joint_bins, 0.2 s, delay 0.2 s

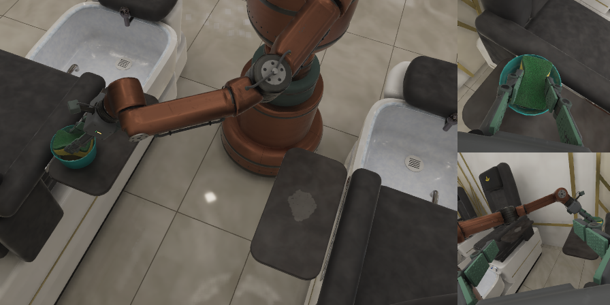R joints 41 35 2 117 -80 71 -23, 480 -41 339, 17 97 -15, 98 -18 -3, 138. L joints 68 48 -40 42 -96 57 -29, 883 318 69, 58 -29 -76, -44 -90 0, 44. Torso joints 346. Camera 799 1045 1056, -25 -46 -85, -92 40 5

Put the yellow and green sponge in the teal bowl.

128 128 128 128 128 128 128 255 128 128 128 128 128 128 128 78 128
